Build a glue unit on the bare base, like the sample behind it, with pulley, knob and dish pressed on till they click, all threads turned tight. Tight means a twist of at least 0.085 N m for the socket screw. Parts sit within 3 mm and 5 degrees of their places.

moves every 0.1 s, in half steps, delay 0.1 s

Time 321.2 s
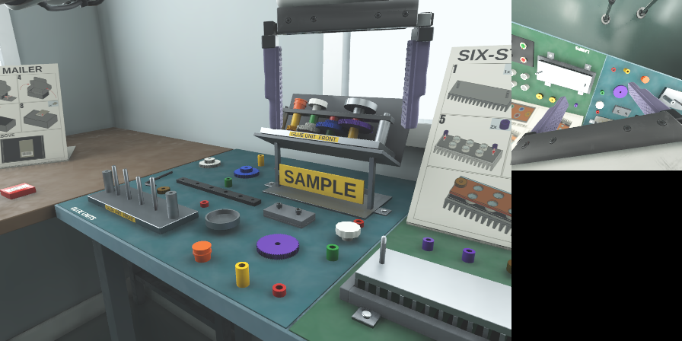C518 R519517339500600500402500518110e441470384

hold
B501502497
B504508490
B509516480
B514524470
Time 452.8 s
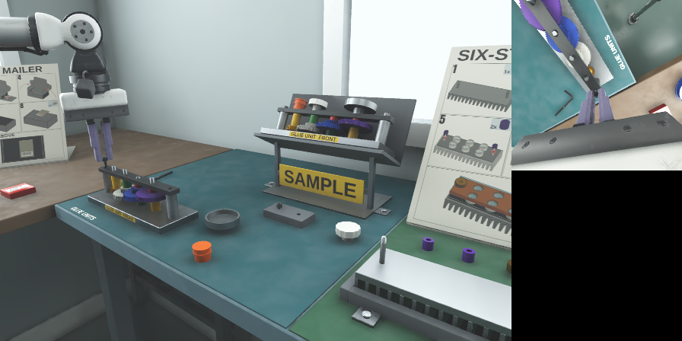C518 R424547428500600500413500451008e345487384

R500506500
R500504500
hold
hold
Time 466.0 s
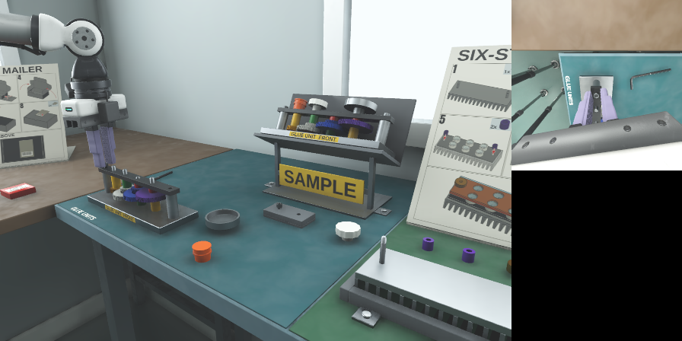C518 R424549429500600500546500589016e347476383

R500500500500502500484
hold
hold
hold
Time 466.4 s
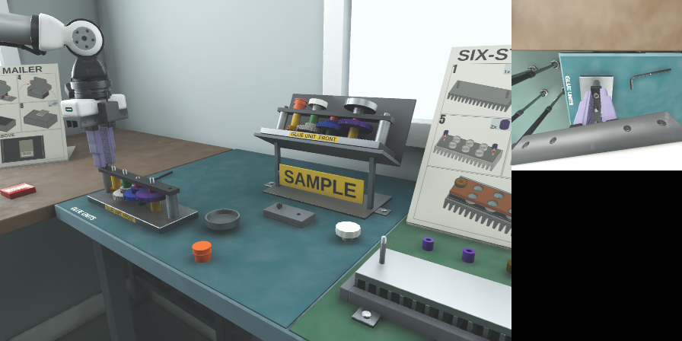C518 R424549428500600500546500589009e347476383

hold
hold
R501500501500524500500
R501500501500566500500
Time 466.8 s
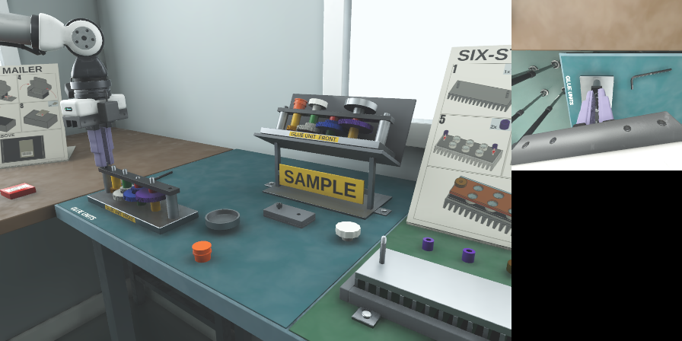C518 R424549428500600499551500586008e347476383

R501502501500598500500
R500502500501612499500e494522500
R500502500501614499500
R500502500500614500500
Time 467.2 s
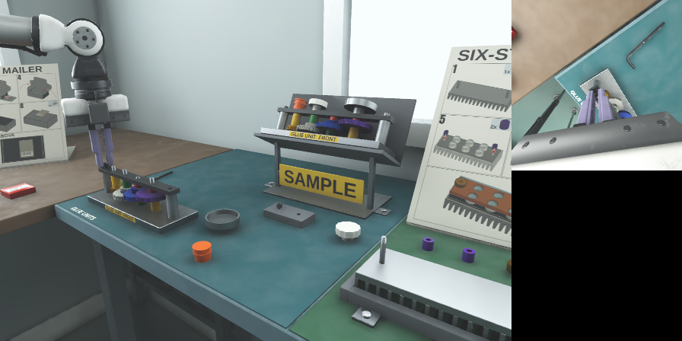C518 R424549428500600500595500530008e346479384

R500502500500614500500
R500502500500614500500e499518501
R500502500500612500500
R500502500500612500500
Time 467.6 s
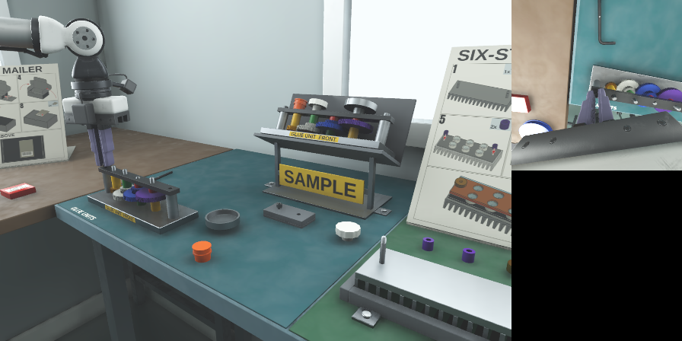C518 R424549428500600500588500453008e346482384

R500502500500614500500
R499502501500614500500
R499502501500614500500e497518500
R499502501500612500500
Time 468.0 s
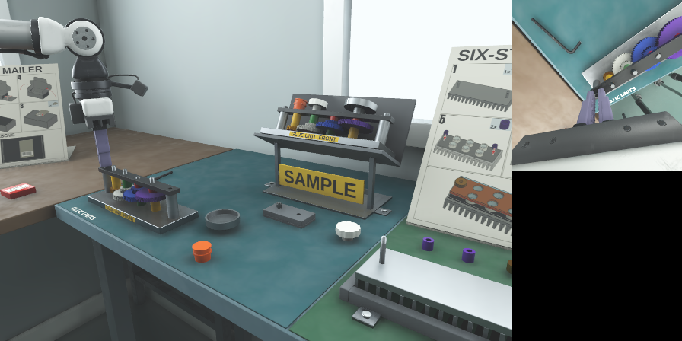C518 R424549428500600500528500404008e346485384

R499502501500612500500
R499502501500614500500
R499502501500614500500
R499502501500612500500
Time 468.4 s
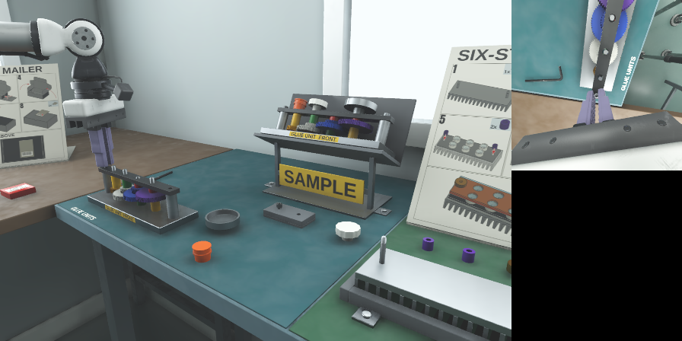C518 R424549428500600500451500413008e345487384

R499502501500612500500
R499502501500614500500e497516500
R499502501501614501500
R500502503501614501500
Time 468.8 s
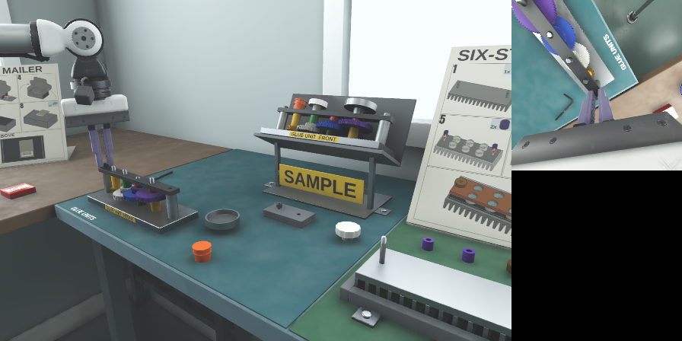C518 R424549428500600500404500473008e345489384

R500502503500612500500
R500502503500612500500
R500502503500612500500e501510501
R500502503500614500500
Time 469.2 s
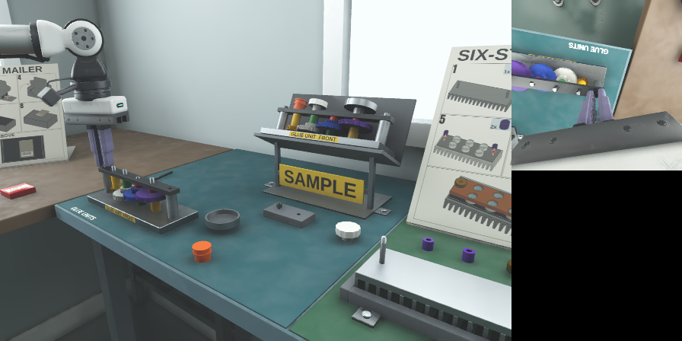C518 R424549428500600500413500549008e345490384

R500502503500590500500
R501502501501548499500
hold
hold
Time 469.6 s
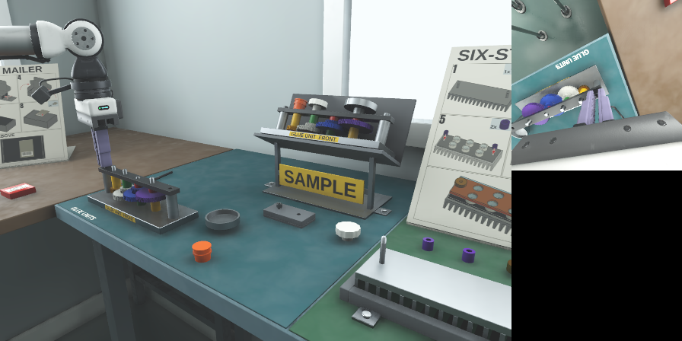C518 R424549428500600500440500580008e345491384

hold
R501502501500500500510
R501502501500500500508
hold
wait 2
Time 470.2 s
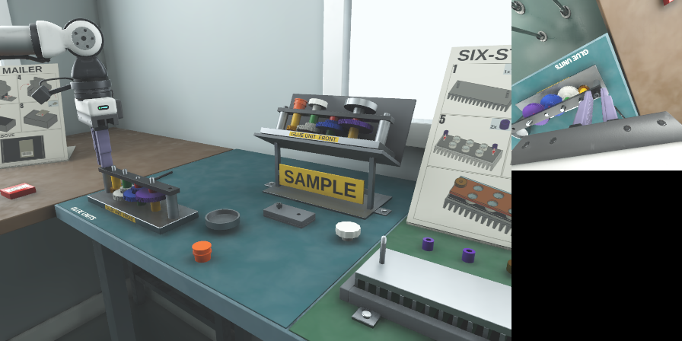C518 R424550429500600500441500580016e345491384

hold
R500500500500476500500
R500500500500434500500
R500500500500400500500
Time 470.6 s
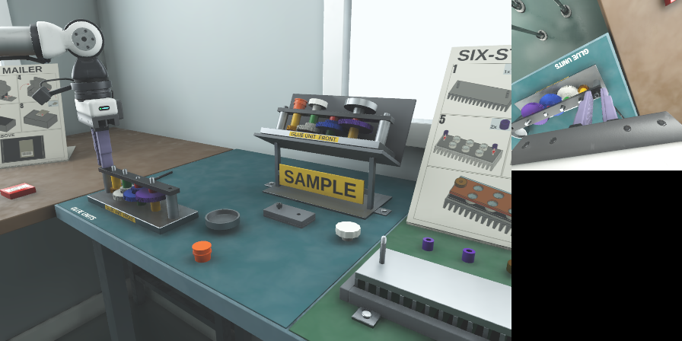C518 R424550429500600500432500573016e345491384

R500498500500388500500
R500500500500386500500
R500500500500386500500e500498500
R500500500500386500500
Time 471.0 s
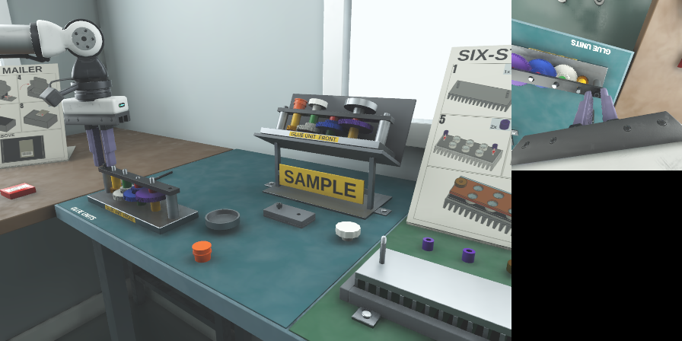C518 R424550428500600500400500504016e345489384

R500500500500388500500
R500500500500388500500
R500500500500386500500
R500500500500386500500
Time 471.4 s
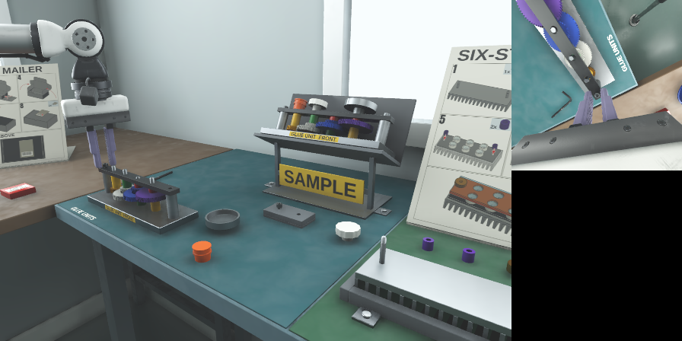C518 R424550428500600500427500432016e345487384

R500500500500386500500
R500500500500388500500
R500500500500388500500e500496500
R500500500500386500500
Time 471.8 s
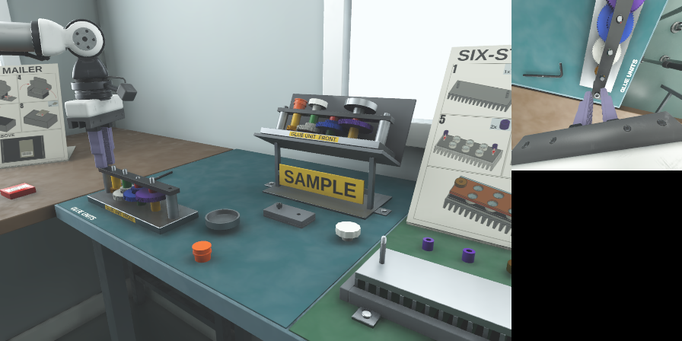C518 R424550428500600500497500400016e346485384

R500500500500386500500
R500500500500386500500
R500500500500388500500
R500500500500388500500
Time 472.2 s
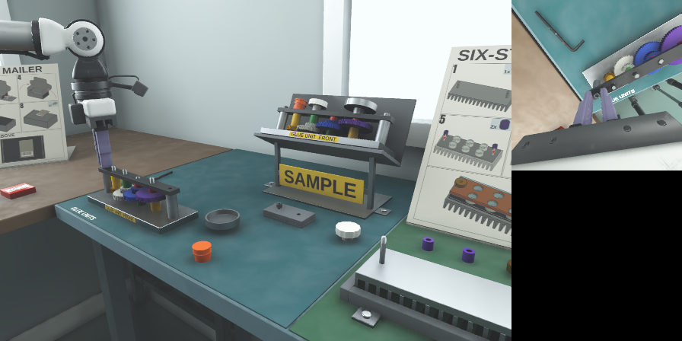C518 R424550428500600500569500428016e346483384

R500500500500386500500
R500500500500386500500
R500500500500386500500
R500500500500388500500e501490499
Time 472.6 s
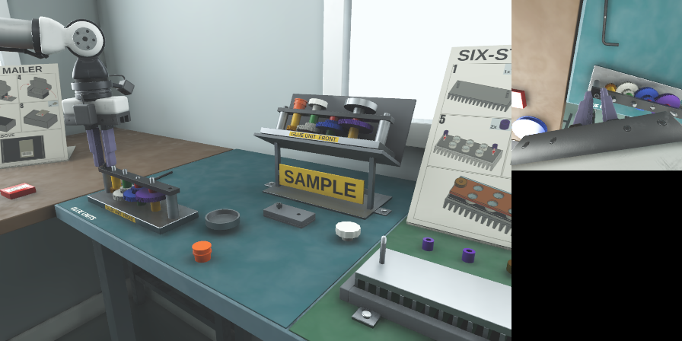C518 R424550428500600499600500499016e346480384

R500500500501388501500
R500500500501386501500
R500498500500386500500
R500500500500410500500
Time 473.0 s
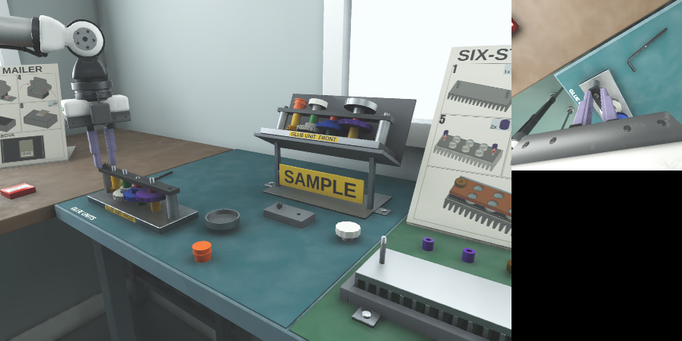C518 R424550428500600500571500571016e347477384

R499500501500452500500
R500500500
hold
R500500500500502500484
